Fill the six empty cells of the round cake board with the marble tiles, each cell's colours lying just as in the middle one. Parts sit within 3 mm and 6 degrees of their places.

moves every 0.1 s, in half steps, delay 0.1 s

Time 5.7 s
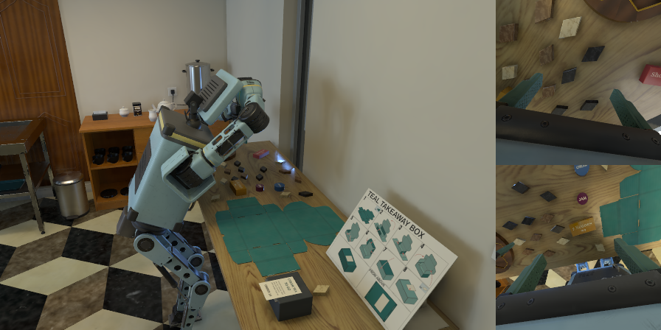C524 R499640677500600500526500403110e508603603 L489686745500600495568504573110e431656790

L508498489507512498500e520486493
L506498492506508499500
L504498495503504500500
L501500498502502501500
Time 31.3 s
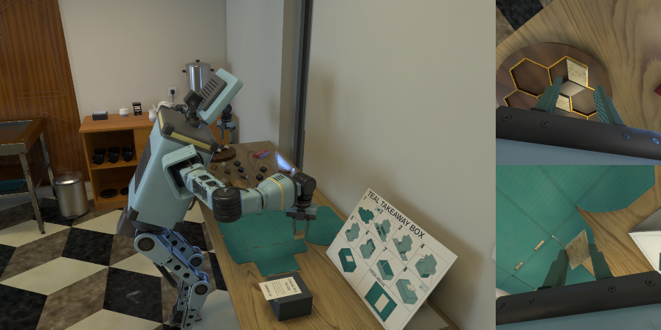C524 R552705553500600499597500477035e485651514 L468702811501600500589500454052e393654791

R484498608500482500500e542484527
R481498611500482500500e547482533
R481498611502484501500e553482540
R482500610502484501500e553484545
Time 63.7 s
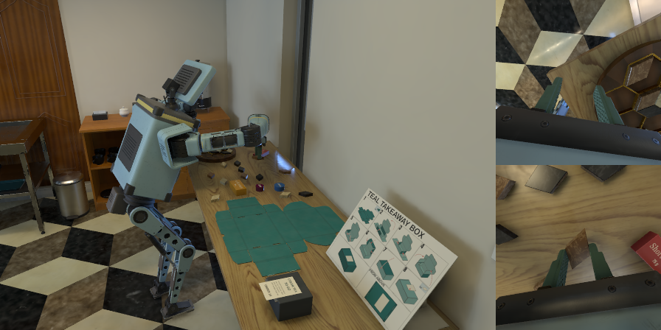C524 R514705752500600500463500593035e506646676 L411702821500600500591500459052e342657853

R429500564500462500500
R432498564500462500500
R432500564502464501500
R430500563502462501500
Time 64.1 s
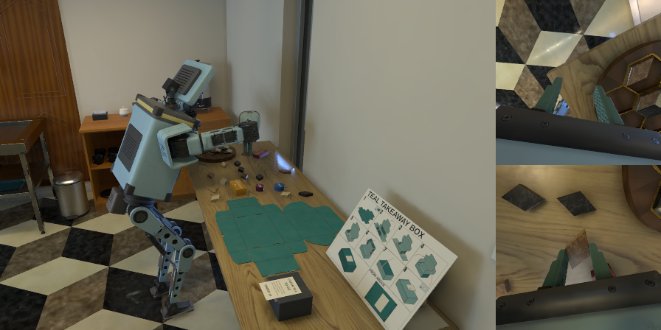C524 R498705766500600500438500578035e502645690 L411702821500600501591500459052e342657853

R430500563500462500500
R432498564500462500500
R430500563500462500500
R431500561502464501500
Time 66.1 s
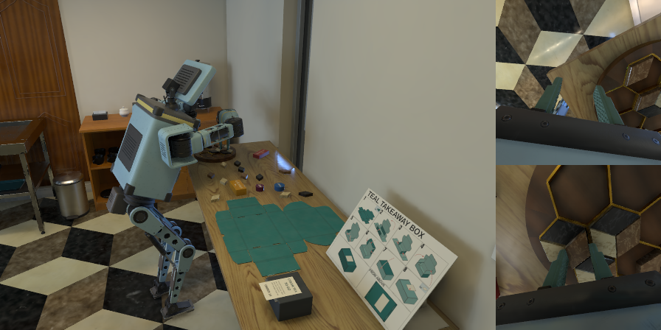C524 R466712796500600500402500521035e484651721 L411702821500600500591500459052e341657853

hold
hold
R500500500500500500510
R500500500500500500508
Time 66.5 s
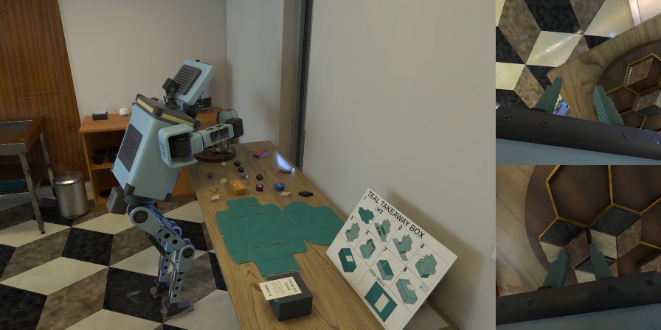C524 R466712796500600500402500521037e484651721 L411702821500600500591500459052e341657853

hold
hold
R500496500 L502500497
R504482495 L516500485
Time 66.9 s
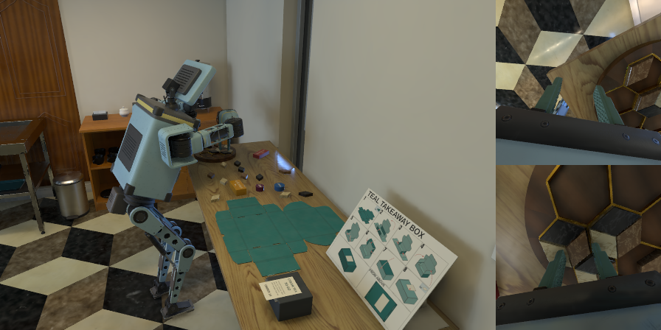C524 R466712796500600500402500521043e484651721 L411702821500600500591500459052e342657853

R508468486500500500509 L535500471
R522468464500496500500 L556500452
R537478441500492500500 L571502439500502500500
R549490422500486500500e552484424 L579502432e624504496
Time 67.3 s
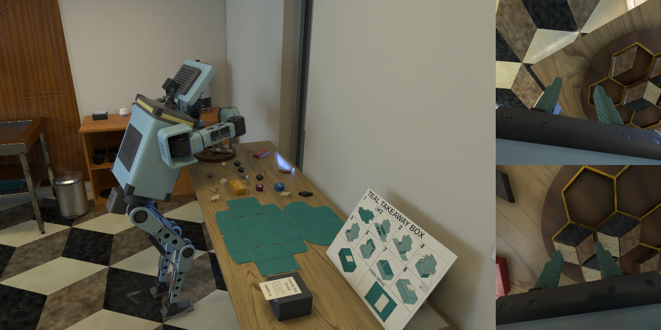C524 R470706788500600500402500519052e490648714 L422702811500600500591500459052e360659855

R555496411500482500500 L583504427e626500485
R554498408499482502500 L583504427
R554500408499482502500 L583504427
R554500408500482500500 L583504427500500500500
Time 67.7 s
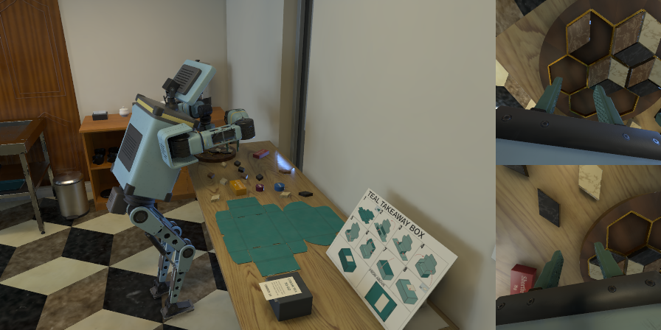C524 R482705768500600500400500505052e501646694 L441703795500600500591500458052e388659850

R556500409500482500500 L581506429
R556500409498482499500 L581506429e598498444
R554500408498482499500 L583504427e591494439
R554500408499482502500 L581504429e583496433
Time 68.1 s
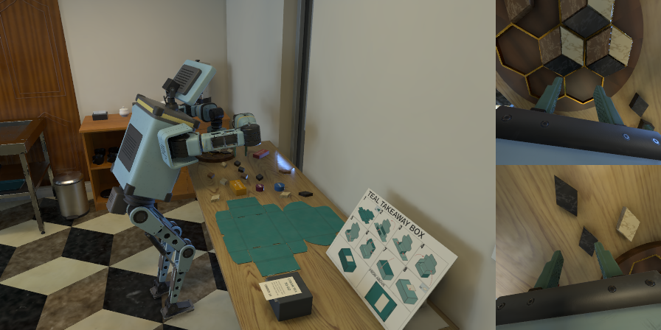C524 R495705748500600500400501491052e506647672 L459704780499600500591501459052e410659838

R556500409499482502500 L581504429
R556500409500482500500 L583504427
R554502408500482500500e491502406 L580506430501502498500
R554500408498482499500e486502412 L573514437
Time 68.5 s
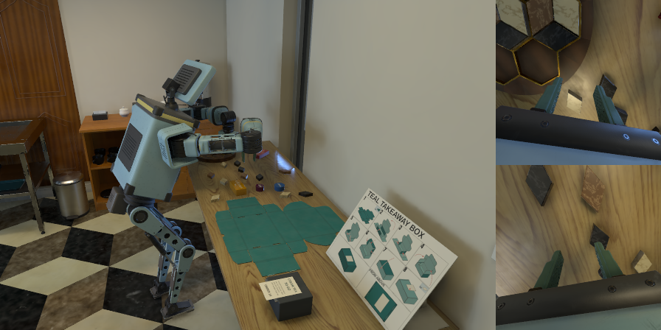C524 R507705728500600501403500477052e506648651 L477705764499600500591501458052e426659821

R555502411498480499500e482502418 L563524447
R549510422500480500500e480506430 L541528466
R539522435500482500500 L518528486
R524530458497486500500 L504522498
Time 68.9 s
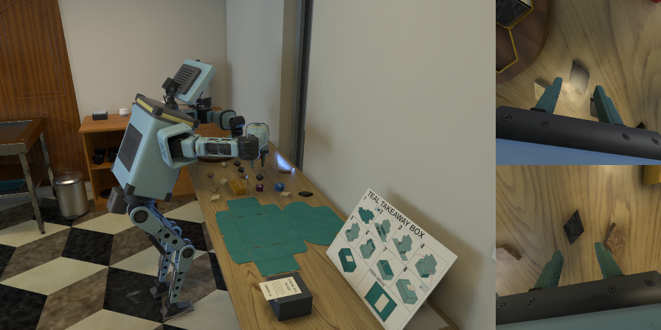C524 R517708710500600500407500463052e502650635 L487711755499600501591501458052e433661810

R512526481498490499500
R505518494
R501506498
hold
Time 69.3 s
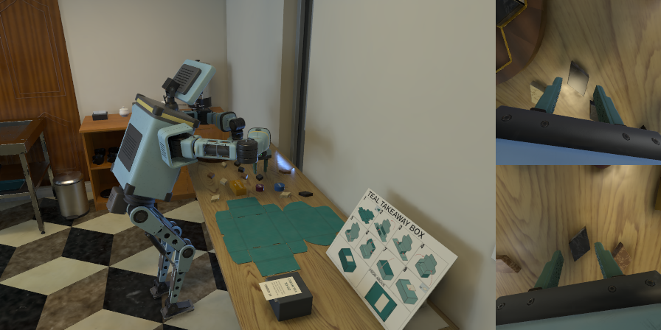C524 R519711708500600500409500459052e501651633 L487712755500600500591500458052e433662810

hold
L500518500500496500500
L500532500500494500500
L497530500
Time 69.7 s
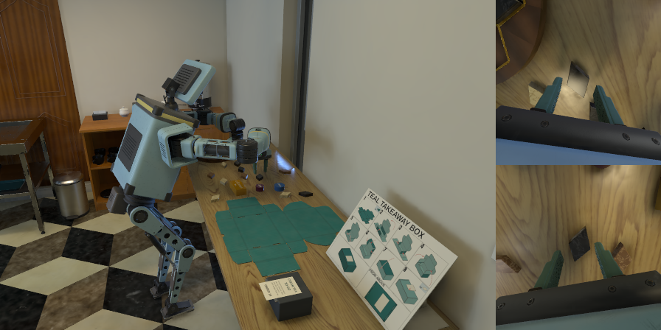C524 R519711708500600500409500459052e501651634 L487715756500600500592500460052e432664810

L498520499498498499500
L500510500
hold
L500502500
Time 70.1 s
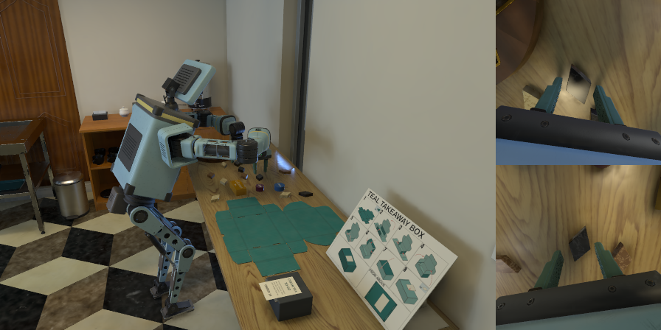C524 R519711708500600500409500459052e501651634 L487718756500600500592500461052e432665810

L500502500502500501460
L500500500502500501460
L500498500500500500460
L500500500500500500490
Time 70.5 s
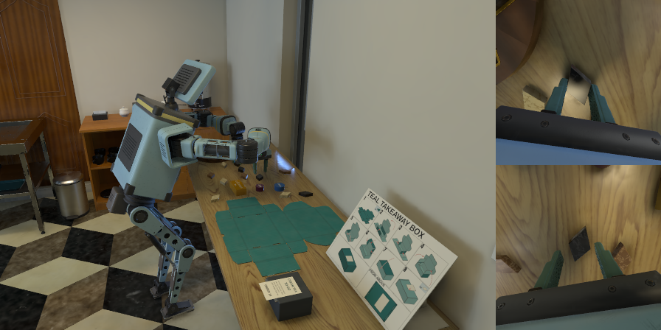C524 R519711708500600500409500459052e501651634 L487718756500600500592500461035e432665810

L500490500500500500490
L500470500500500500490
L494454508500496500500
L483448522500488500500
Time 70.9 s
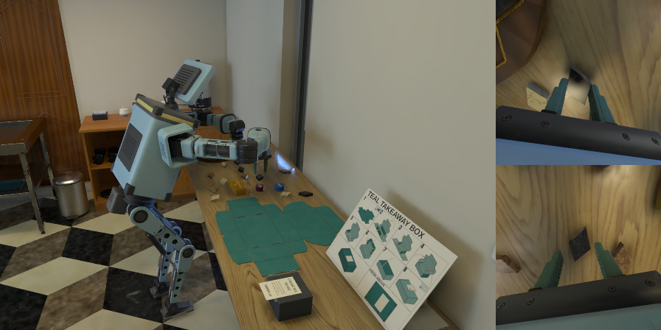C524 R519711708500600500409500459052e501651634 L486713756500600500592500462035e432663811

L471454535500480500500e479476542
L462470547500470500500e470482553
L459484551500466500500
L456492555500464500500
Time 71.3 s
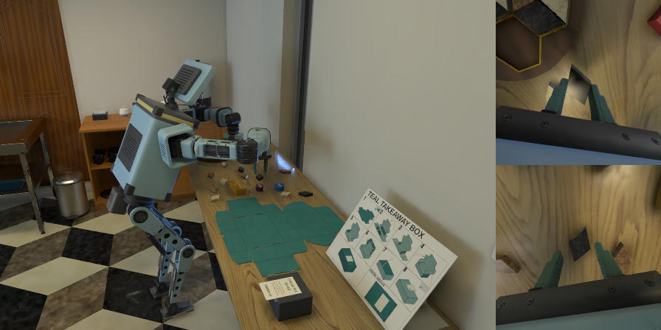C524 R519712708500600500409500459052e501652634 L479706764500600500598500479035e428659818

L456498555499464502500
L456502555499464502500
L456500555500464500500
L456500555502464501500
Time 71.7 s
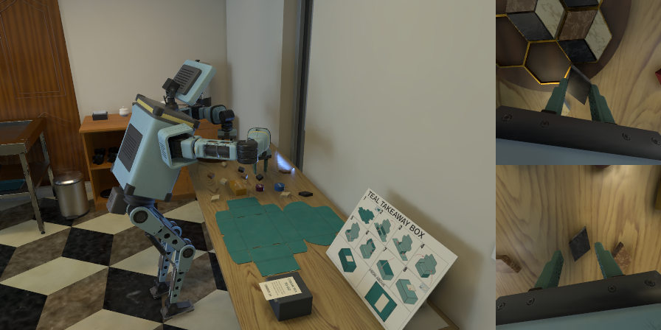C524 R519711708500600500409500459052e501652633 L468705778500600500600500510035e415661833

L456500555502464501500
L456500555500466500500e446496542
L456500555500466500500
L456498555500464500500
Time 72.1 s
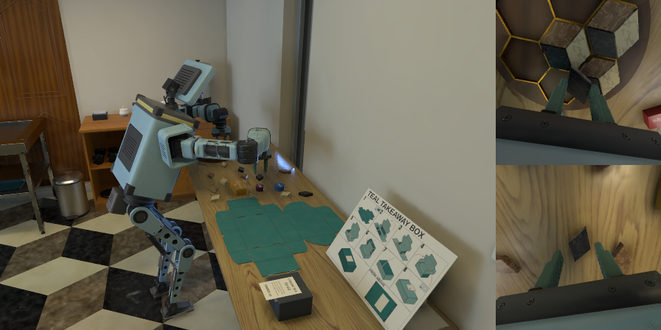C524 R519711708500600500409500459052e501652633 L459705790500600500593500536035e403661842

L456500555500464500500
L456500555499464502500
L456502555499464502500
L457504553502466501500
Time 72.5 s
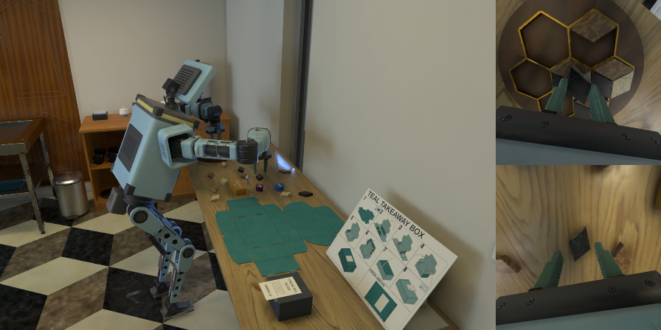C524 R519711708500600500409500459052e501652633 L449705802500600499579500561035e389661849

L466508542502470501500
L479512527500476500500
L490512513500484500500
L496506505
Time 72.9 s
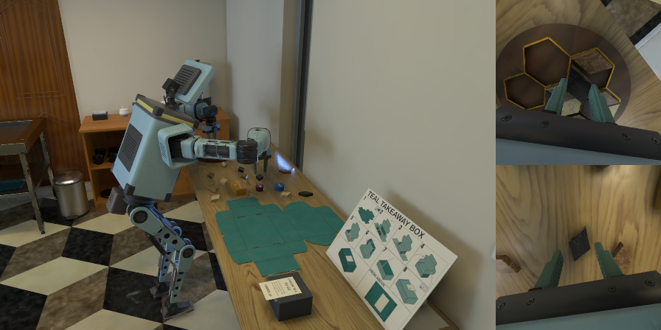C524 R519711708500600500409500459052e501652633 L443708809500600500567500575035e380662852

hold
hold
R496518502500498500500 L500510500
R495534504 L500518500e496500502
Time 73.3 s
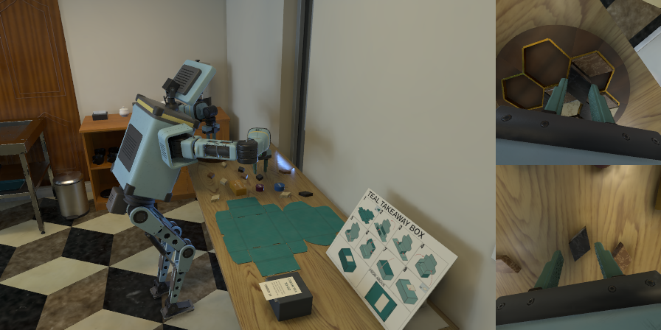C524 R519713708500600500409500459052e502652634 L443708809500600500566500575035e380663852

R496532502 L500522500
R499518502 L500518500
R500510500 L498516499
L498512499
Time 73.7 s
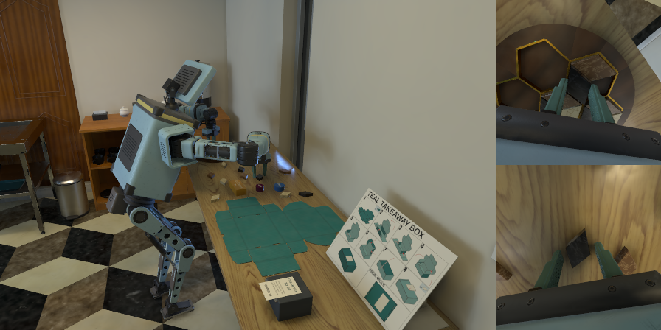C524 R518718708500600500409500458052e502654634 L443713809500600500566500575035e380664852

R500502500 L498508499
hold
hold
hold
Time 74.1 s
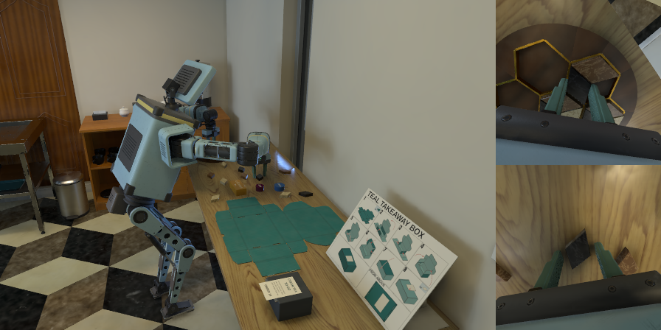C524 R518718708500600500409500458052e502654634 L443714809500600500566500575035e380664852

R500500500500498500460 L500500500500500500510
R500500500500498500460 L500500500500500500508
R500500500500500500460
R500500500500500500490
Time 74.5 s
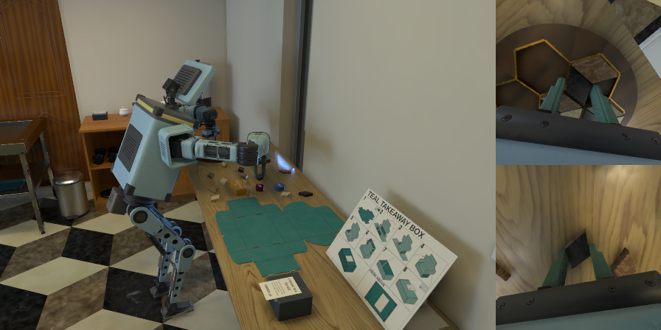C524 R518718708500600500409500458035e502654634 L443714809500600500566500575043e380664852

R500488500500500500490 L500494500
R500468500500500500490 L500484500
R491454508500496500500 L500476503500506500509
R479448522500488500500e503472512 L500474507500518500500
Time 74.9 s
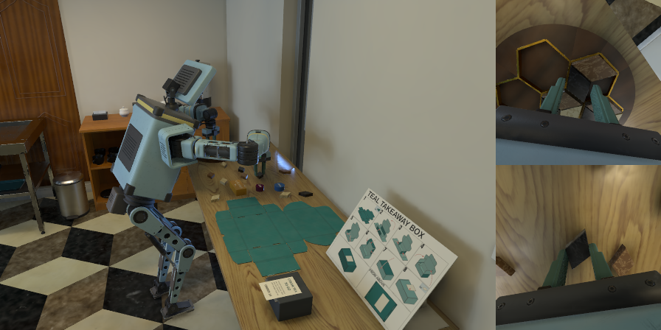C524 R518712709500600500410500457035e502652634 L443711809500600500568500574043e380663852

R464454538500478500500 L501476516500526500500
R451470551499470502500 L502480521500532500500
R444488558499464502500 L500486523500538500500
R441494561502462501500 L501486526500540500500
